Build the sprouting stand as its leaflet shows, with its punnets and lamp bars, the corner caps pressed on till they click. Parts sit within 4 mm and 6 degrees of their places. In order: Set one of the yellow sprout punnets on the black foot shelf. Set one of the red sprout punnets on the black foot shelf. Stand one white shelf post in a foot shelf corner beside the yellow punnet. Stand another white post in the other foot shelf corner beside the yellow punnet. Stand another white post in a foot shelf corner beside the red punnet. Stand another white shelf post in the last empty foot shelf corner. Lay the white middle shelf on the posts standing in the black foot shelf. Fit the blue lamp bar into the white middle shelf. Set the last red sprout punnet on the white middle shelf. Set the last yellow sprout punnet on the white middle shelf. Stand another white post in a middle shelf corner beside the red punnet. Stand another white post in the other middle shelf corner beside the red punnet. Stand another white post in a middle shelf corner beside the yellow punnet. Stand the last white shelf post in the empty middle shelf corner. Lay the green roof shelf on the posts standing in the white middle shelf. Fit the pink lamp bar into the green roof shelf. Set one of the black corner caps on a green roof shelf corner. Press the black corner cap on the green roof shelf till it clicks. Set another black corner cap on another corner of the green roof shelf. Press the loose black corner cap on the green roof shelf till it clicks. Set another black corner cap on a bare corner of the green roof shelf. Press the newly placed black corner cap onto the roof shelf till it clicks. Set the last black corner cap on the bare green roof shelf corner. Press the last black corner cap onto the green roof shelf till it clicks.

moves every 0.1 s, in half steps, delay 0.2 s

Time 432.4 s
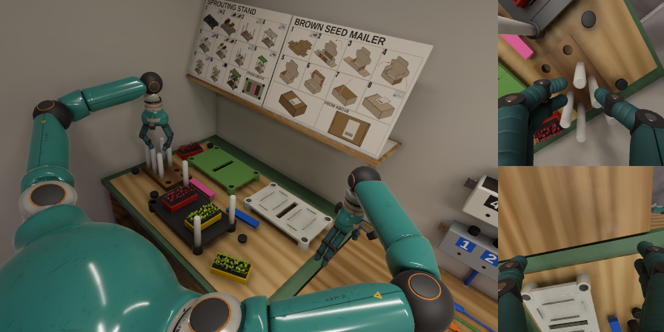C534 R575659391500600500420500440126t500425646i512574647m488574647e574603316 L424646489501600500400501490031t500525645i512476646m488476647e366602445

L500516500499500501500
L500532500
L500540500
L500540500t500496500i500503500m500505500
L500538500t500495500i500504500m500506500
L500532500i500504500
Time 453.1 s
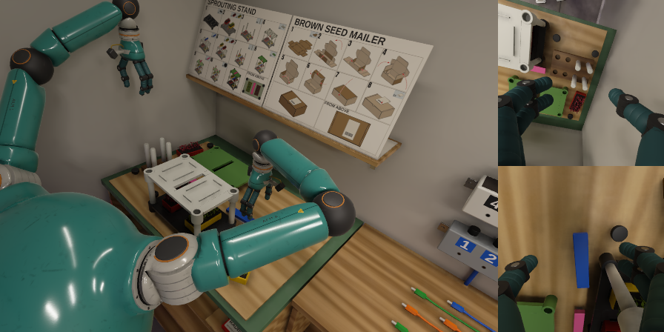C534 R518665431500600500441500420091t500441646i512549647m488549647e551605364 L411591490499600500415500552066t500542645i512459646m488459646e362568447

R500508500t500509500i500488500m500488500
Rt500510500i500488500m500488500
Rt500510500i500495500m500495500
Rt500510500i500495500m500495500
Rt500510500i500497500m500496500
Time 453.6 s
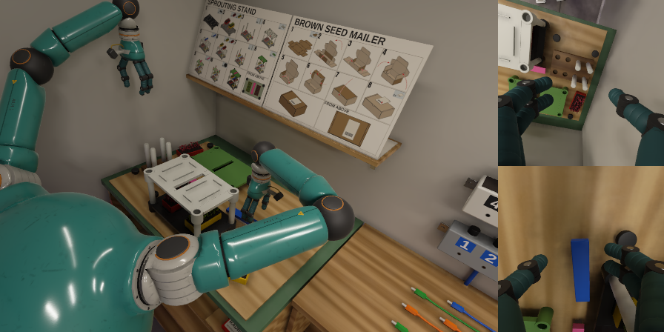C534 R518670431500600500441500419062t500453646i512532647m488533647e551607364 L411591490499600500415500552066t500542645i512459646m488459646e362568447

Rt500512500
Rt500504499i500496499m500496499
Rt500514496i500488497m500488497
Rt500504500i500499500m500499500
R494514506t500510498i500495499m500495499
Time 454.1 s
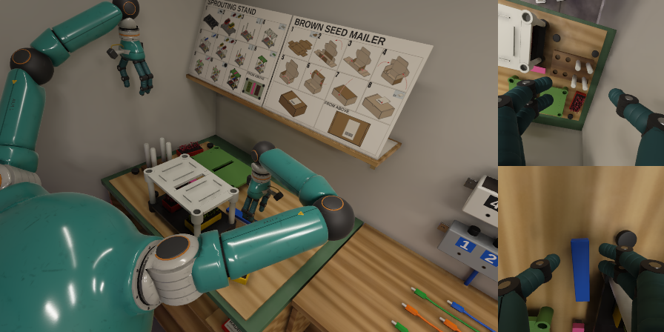C534 R518669431500600501441500419044t500467645i512528646m488528646e551607364 L411591490499600500415500552066t500542645i512459646m488459646e362568447

R485532513501502499500t500498502i500506502m500506502
R483544514t500498501i500504501e495514523
R490546507e496512516
R497534503m500502500
R499516499
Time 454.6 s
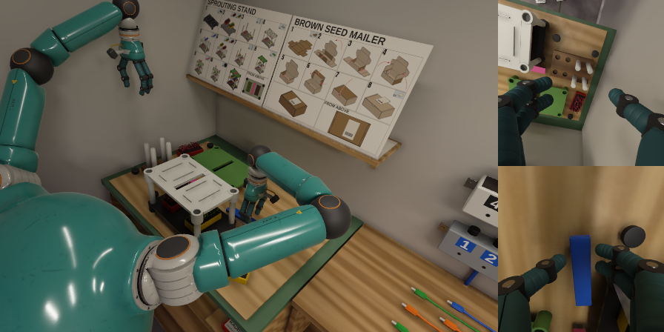C534 R515676434500600501441501420038t500472645i512527647m488527647e550609368 L411591490499600500415500552066t500542645i512459646m488459646e362567447

R500502500
Rt500501500i500499500m500499500
Rt500505500i500495500m500495500
hold
Rt500505500i500495500m500495500
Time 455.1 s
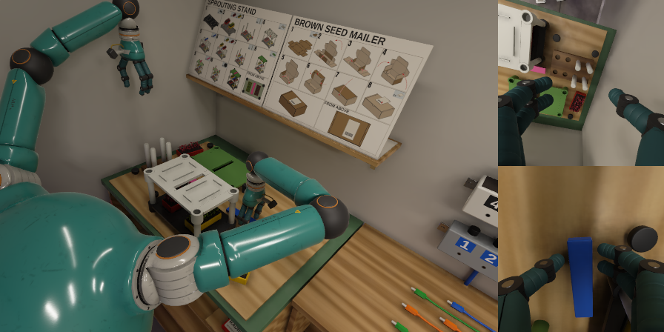C534 R515680434500600501440501420037t500472645i512527647m488527647e550610368 L411591490499600500415500552066t500542645i512459646m488459646e362567447

Rt500505500i500495500m500495500
Rt500505500i500495500m500495500
Rt500505500i500495500m500495500
Rt500501500i500499500m500499500
Rt500507497i500495498m500496498
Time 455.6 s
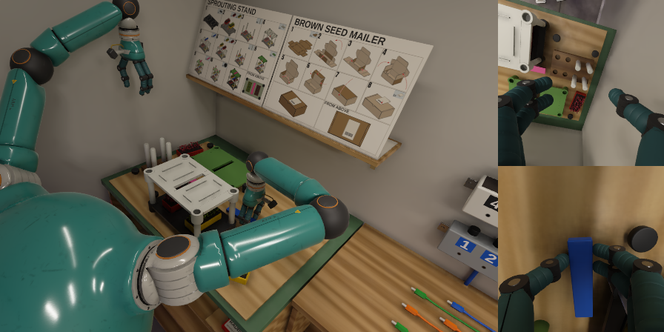C534 R515679434500600501440501420025t500478646i512520647m488520647e550610368 L411591490499600500415500552066t500542645i512459646m488459646e362567447

Rt500512495i500491497m500491497
Rt500516494i500488496m500488496
hold
Ri500488496
R504488496
R513472487
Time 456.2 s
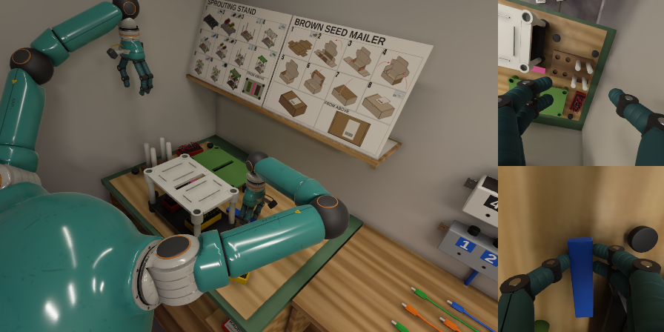C534 R515680434500600501440501420023t500480645i512520647m488520646e550610368 L411591490499600500415500552066t500542645i512459646m488459646e362567447

R514448486
R508426491
R501406496500504500500
R494394500500506500500e491460497
R486390500500512500500e487456504
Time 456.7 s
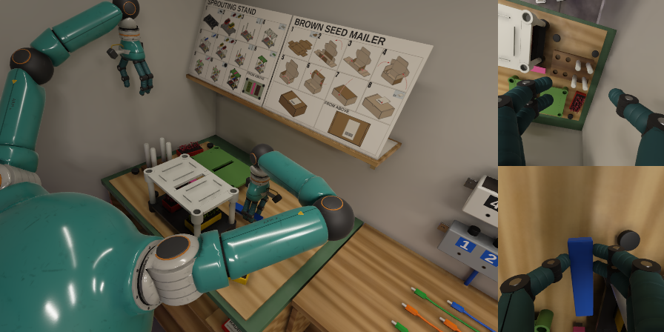C534 R518667431500600501440501420023t500480645i512520646m488520646e550604364 L411591490499600500415500552066t500542645i512459646m488459646e362567447

R477390500499518501500e485458510
R469400500499524501500e480458517
R460414501499532499500e479464524
R453432502499538499500e479468524
R452456501499538501500
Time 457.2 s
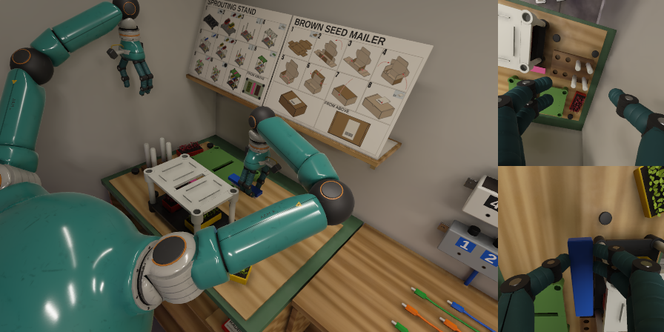C534 R512638431500600501428501431023t500480645i512520646m488520646e546593367 L411591490499600500415500552066t500542645i512459646m488459646e362567447

R452474501499538501500
R452486501500538500500
R452492501500540500500
R453496499500540500500
R453498499500538500500
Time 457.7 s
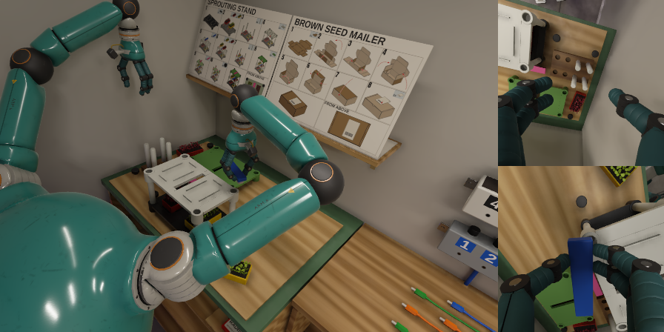C534 R499629431501600501408501461023t500480645i512520646m488520646e541588373 L411591490499600500415500552066t500542645i512459646m488459646e362567447

R453500499500538503500
R452500501500538503500e480482517
R453498502500538500500
R452498501500538500500
R452498501500540500500
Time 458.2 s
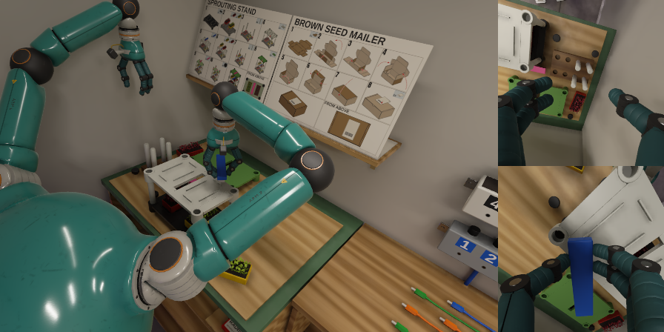C534 R486629431500600501400500496023t500480645i512520646m488520646e536584378 L411591490499600500415499552066t500542645i512459646m488459646e362567447

R453498499500540500500
R453498499500538500500
R452500501500538500500
R452498501501538501500e471478516
R452498501500538503500e469476515
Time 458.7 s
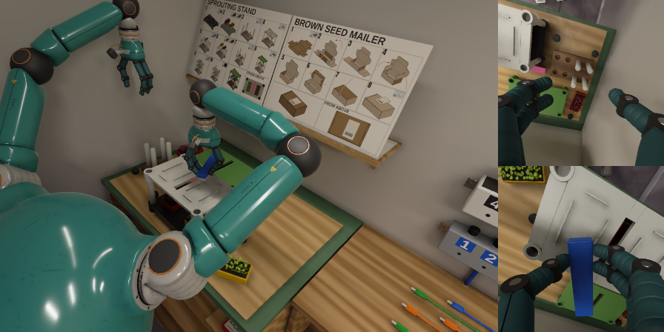C534 R473628431501600501405500531023t500480645i512520646m488520646e529580384 L411591490499600500415500552066t500542645i512459646m488459646e362567447

R453498499499538501500
R456502499500536500500
R460506501500534500500
R472518500500526500500
R483532500500514500500
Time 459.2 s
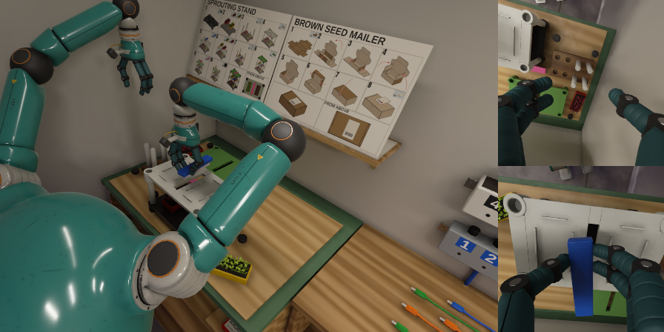C534 R461629431500600500422500562023t500480645i512520646m488520646e521575388 L411591490499600500415500552066t500542645i512459646m488459646e362567447

R493530499500506500500
R499514501
hold
hold
R499500499
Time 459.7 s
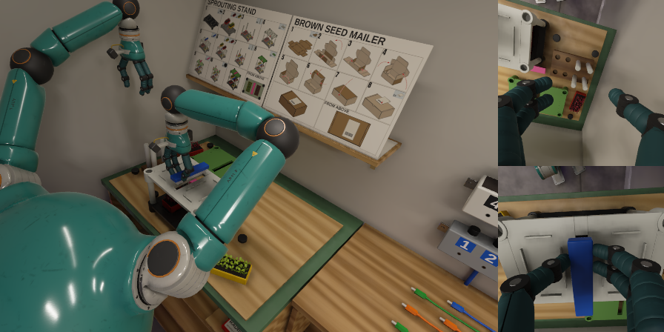C534 R458634431500600500428500570023t500480645i512520646m488520646e520576390 L411591490499600500415500552066t500542645i512459646m488459646e362567447

R499506499501500499500
R496512499503500497500
R497518500503500497500
R497522500
R500522500
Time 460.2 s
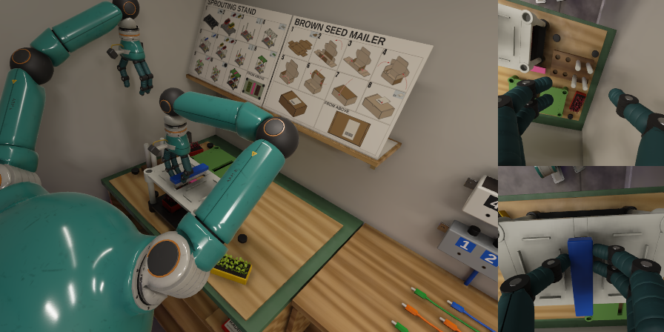C534 R457636431502600502428500570023t500480645i512520646m488520646e520577391 L411591490499600500415500552066t500542645i512459646m488459646e362567447

R500518500e501500499
R500514500
R500512500
R500508500
R500504500
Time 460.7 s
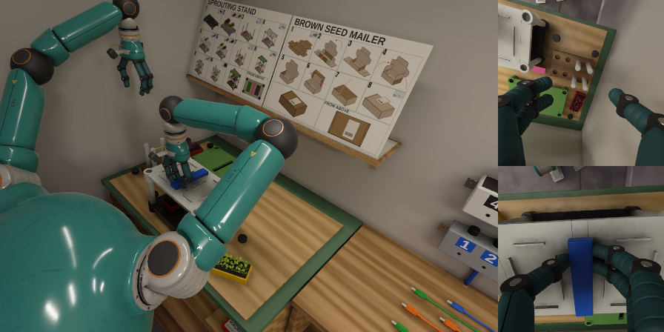C534 R457641431502600502428500570023t500480645i512520646m488520646e520578392 L411591490499600500415500552066t500542645i512459646m488459646e362568447

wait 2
Rt500507498i500494498m500494498
R500498500t500501500i500499500m500499500
Rt500499500i500502500m500502500
R500498500t500498500i500503500m500503500
Rt500497500i500504500m500504500
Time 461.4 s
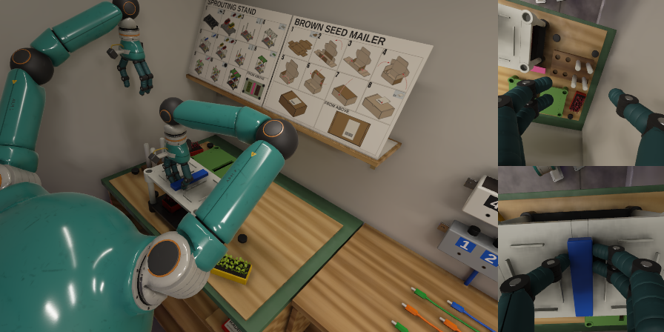C534 R457642431502600502428500570025t500479646i512520647m488520647e520578392 L411591490499600500415500552066t500542645i512459646m488459646e362568447

R500494500t500494500i500506500m500506500
R500474500
R501456501500502500500m500503500
R503456508500508500500t500498500
R507468515499514501500t500501500i500499500m500499500
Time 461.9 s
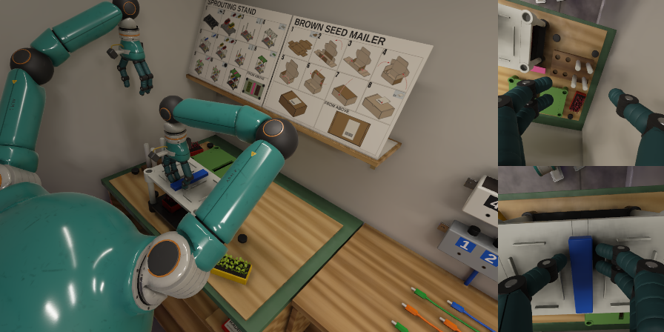C534 R457638431502600502428500570037t500473646i512527647m488527647e520576391 L411591490499600500415500552066t500542645i512459646m488459646e362568447

R512484528497524503500t500501500
R517498537497534503500
R518504539497536503500i500499500e493500507
R518504539497536503500
R518502539497538503500
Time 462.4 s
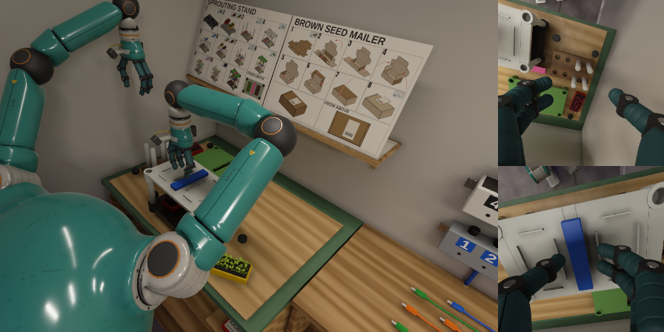C534 R460632437500600500445500583036t500473646i512526647m488526647e518576392 L411591490499600500415500552066t500542645i512459646m488459646e362567447

R519504541496538501500
R519502541496536501500
R519504541497536500500
R518504539497538500500
R518502539496538501500e482500513
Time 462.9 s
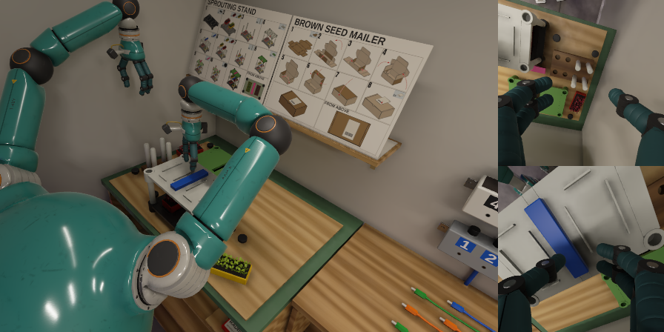C534 R465633448497600497476502597036t500473646i512526647m488526647e516578395 L411591490499600500415500552066t500542645i512459646m488459646e362567447

R519502541496536501500e480502514
R518502542496536501500
R518504539494536500500
R518504539494538500500
R518502539496538499500
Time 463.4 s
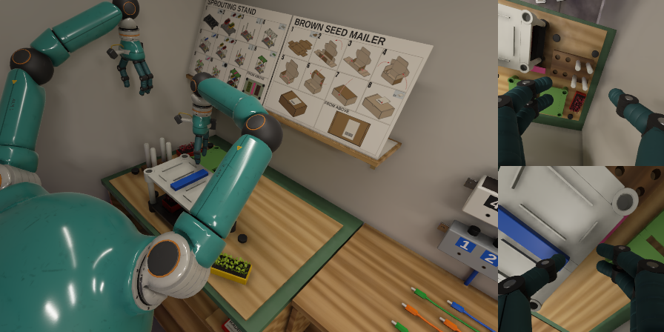C534 R469634459494600494511507599036t500473646i512526647m488526647e511580400 L411591490499600500415500552066t500542645i512459646m488459646e362568447

R519502541496536499500
R518504539494536500500
R518506539494536500500
R518510539496536499500
R518520539496536499500
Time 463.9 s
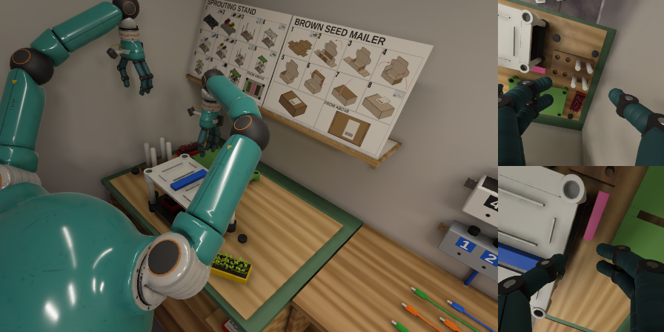C534 R474634470491599490544513589036t500473646i512526647m488526647e503585406 L411591490499600500415500552066t500542645i512459646m488459646e362568447

R515542534496530499500e472530526
R510566527496522499500
R507582515497514500500
R504590507499508499500
R503590503
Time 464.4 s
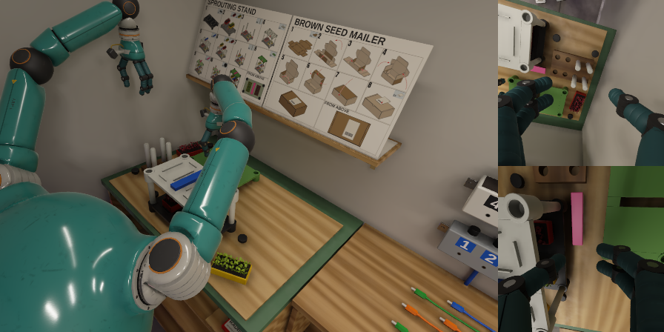C534 R477646478489599488566516573036t500473646i512526647m488526647e498594412 L411591490499600500415500552066t500542645i512459646m488459646e362567447

R500586500e513530504
R500572500
R500556500
R500530500
hold
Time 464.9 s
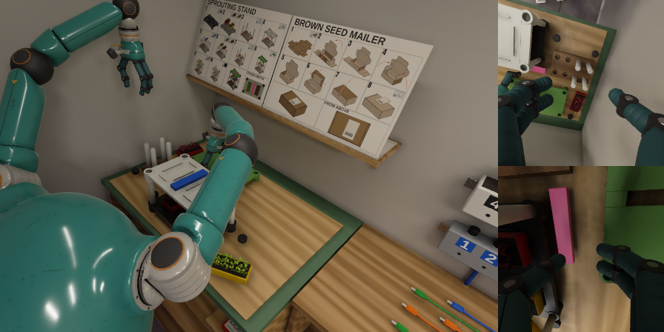C534 R478667479490599488568516572036t500473646i512526647m488526647e501603414 L411591490499600500415500552066t500542645i512459646m488459646e362568447

hold
hold
R487510487
R476520476499500501500
R470526468
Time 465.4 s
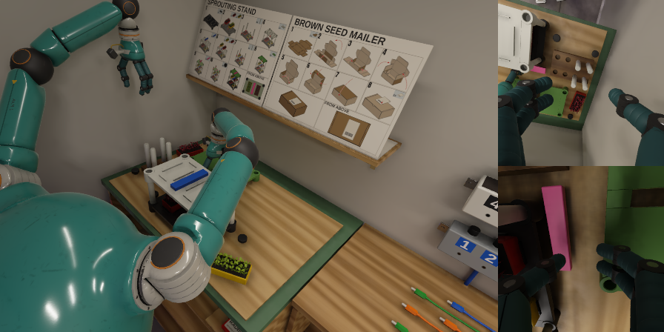C534 R477671478489599488568516572036t500473646i512526647m488526647e503603413 L411591490499600500415500552066t500542645i512459646m488459646e362568447

R471530469499500501500
R480532480
R491532492
R499522499
hold
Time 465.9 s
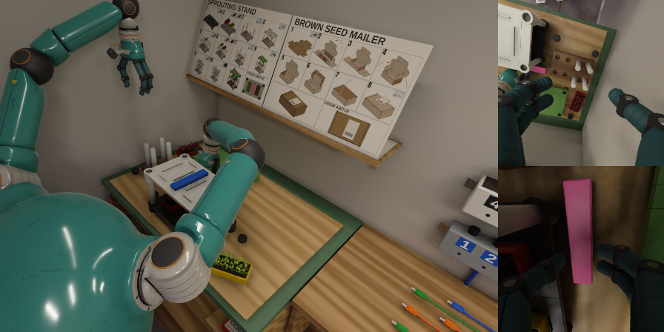C534 R471679472489599488568517572036t500473645i512526647m488526647e506604412 L411591490499600500415500552066t500542645i512459646m488459646e362568447

hold
Rt500504500i500496500m500496500
Rt500505500i500495500m500495500
Ri500495500m500495500
Rt500505500i500495500m500495500
Rt500499500i500498500m500495500
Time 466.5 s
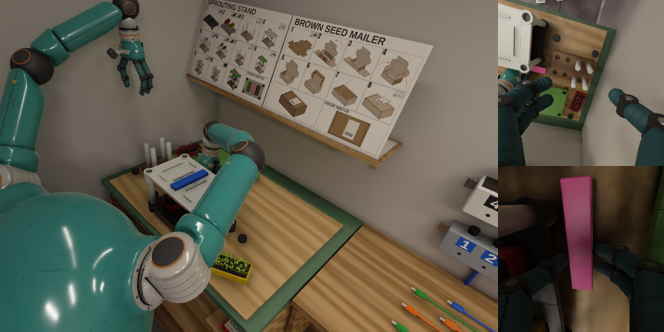C534 R471680472488599488567517572028t500477645i512523647m488523647e506605413 L411591490499600500415500552066t500542645i512459646m488459646e362568447

Rt500505499i500496499m500496499
Rt500511496i500492497m500492497
Rt500517494i500489496m500490496
hold
Rt500515494i500488496m500488496
R500498500
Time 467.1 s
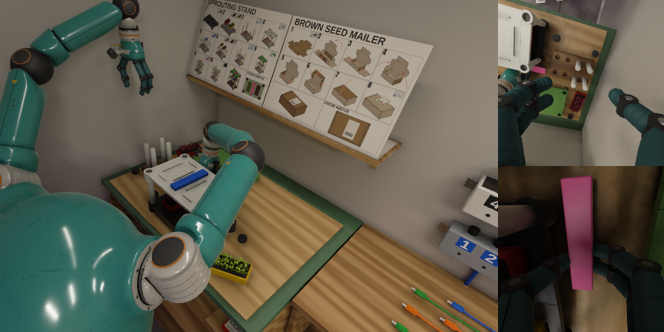C534 R471680472489599488567517572024t500480645i512521646m488521647e506605413 L411591490499600500415500552066t500542645i512459646m488459646e362568447

R500486500e499486496
R501472501e497480497
R510466510e494486500
R522470521
R527470532
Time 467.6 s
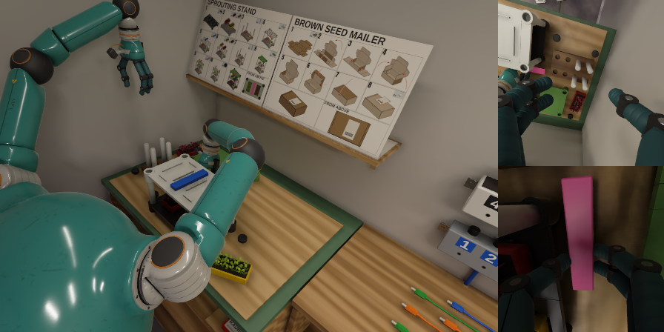C534 R471676472489599488567517572023t500480645i512521646m488521647e505602412 L411591490499600500415500552066t500542645i512459646m488459646e362568447

R533476532
R530480515
R528480494501500499500
R542470471504500496500
R559460451506500494500e570444448
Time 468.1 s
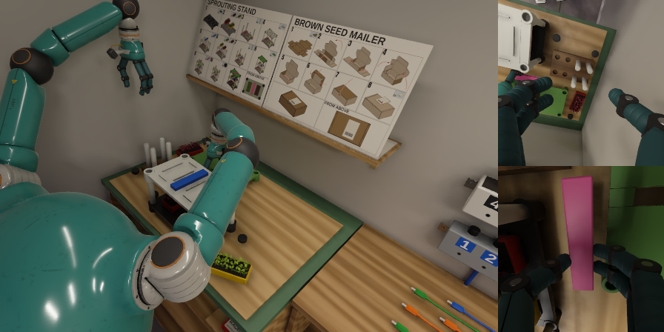C534 R479669478489599487567517572023t500480645i512521646m488521647e504602413 L411591490499600500415500552066t500542645i512459646m488459646e362567447

R568452441506500494500e575440434
R571450435504500496500e574448427
R574450435504500496500e568458427
R575448437506500494500e561460423
R574448435506500494500e554464421
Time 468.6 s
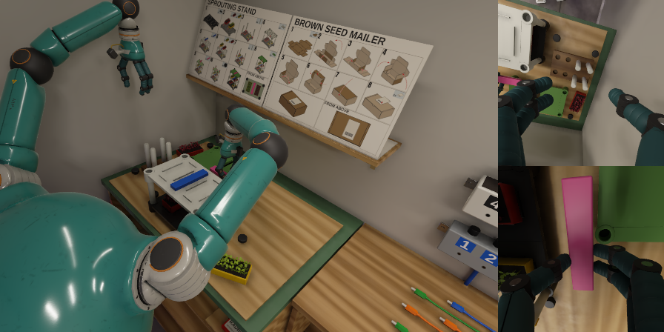C534 R496658464493600493568510573023t500480645i512521646m488521647e524589396 L411591490499600500415500552066t500542645i512459646m488459646e362567447

R573450437506500494500e548472422
R570452440504500496500e543480424
R567454442503500494500e536484429
R550468457503500494500
R531486474
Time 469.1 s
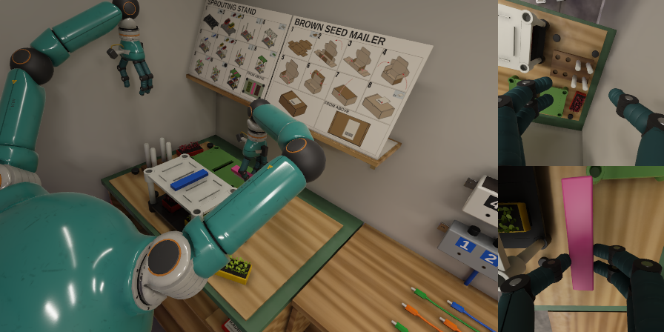C534 R516644448498600499568502573023t500480645i512521646m488521647e537581375 L411591490499600500415500552066t500542645i512459646m488459646e362567447

R514496488
hold
hold
hold
B500499496
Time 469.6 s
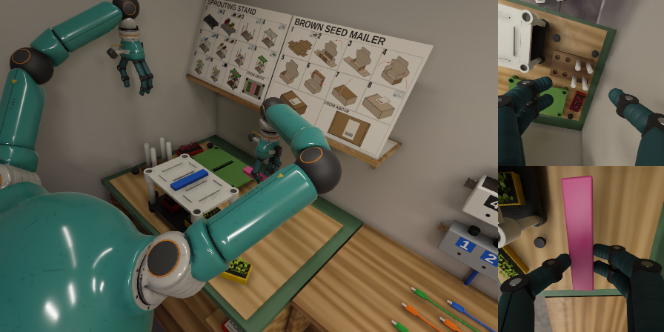C534 R522641443500600500568500573023t500480645i512521646m488521647e539581370 L411591490499600500415500552066t500542645i512459646m488459646e362567447

B499496484
B498492466
B497489450
B496487440
B496486435
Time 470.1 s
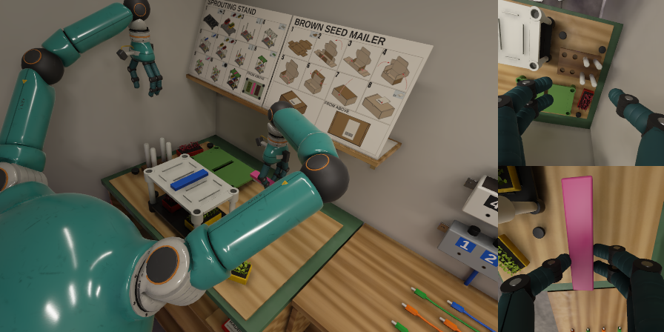C534 R533641431500600499575500566023t500480645i512521646m488521647e543581357 L427591488499600500420500560066t500542645i512459646m488459646e374567450

B496486435
B496487440
B497489450
B498492465
B499496483
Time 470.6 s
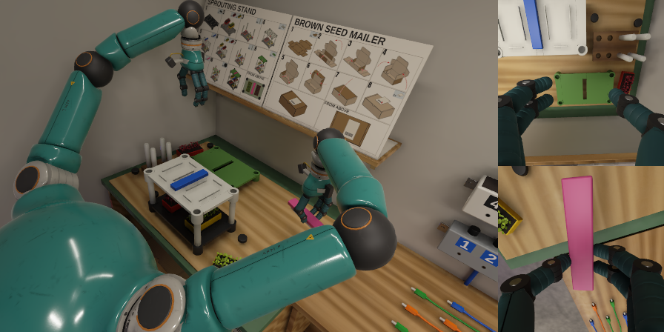C534 R555641396500600500588500548023t500480645i512521646m488521647e549581322 L465591475499600500436499576066t500542645i512459646m488459646e405567451

hold
hold
hold
hold
hold
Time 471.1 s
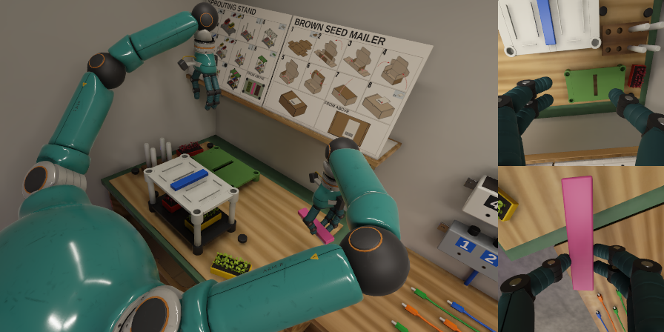C534 R557641391500600500589500545023t500480645i512521646m488521647e549581318 L469591474499600500438500578066t500542645i512459646m488459646e408567450

hold
hold
L493518518501500499500t500502500i500498500m500498500
L486538537503500497500
L478558557504500493500
L473570568506500491500
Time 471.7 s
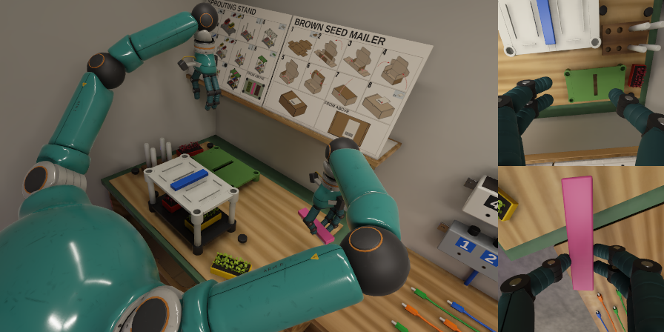C534 R557641391500600500589500545023t500480645i512521646m488521647e549581317 L469594476500600501438499578068t500543645i512458646m488458646e406569453

L470576574506500491500e451536530
L471576573506500491500e455534526
L474576573506500491500e456536522
L473576574506500491500e464536520
L471578573506500491500e468534519
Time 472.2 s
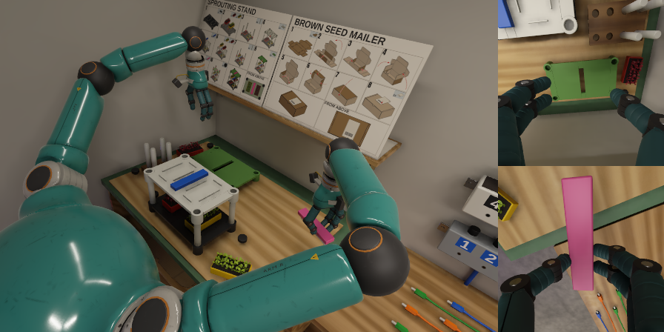C534 R557641391500600500589500545023t500480645i512521646m488521647e549581317 L461613494507600506438500578070t500544645i512457646m488457646e393579460

L471578573506500491500
L473576574506500491500
L473576574506498491500
L473578574507498493500
L471576573507500493500
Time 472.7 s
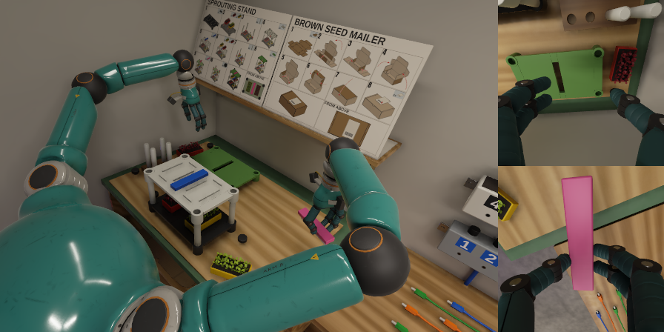C534 R557641391500600500589500545023t500480645i512521646m488521647e549581317 L454634514514598511438501578070t500544645i512457646m488457646e386589465

L473578574506500491500
L474578573506500491500
L474580570506500491500e509536511
L477578561506500491500
L485568541
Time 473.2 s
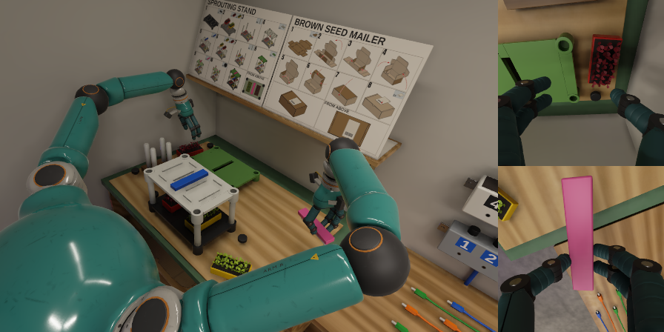C534 R557641391500600500589500545023t500480645i512521646m488521647e549581317 L446655534521597516437501578070t500544645i512457646m488457646e386600468

L492556520
L499530507501500499500
hold
hold
hold
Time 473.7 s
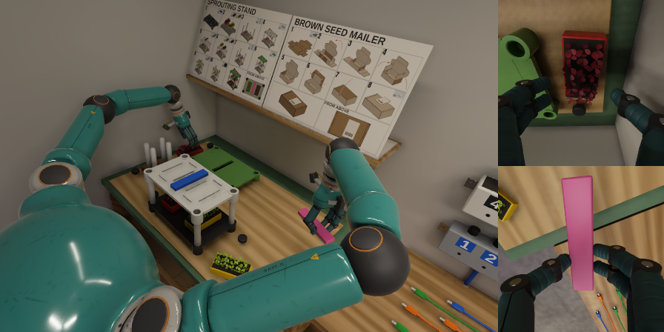C534 R557641391500600500589500545023t500480645i512521646m488521647e549581317 L443669542524595518437501578070t500544645i512457646m488457646e388606470

L500516500
L500534500501500501500
L500544500
L500542500t500495500i500504500m500505500
L501538499i500505500
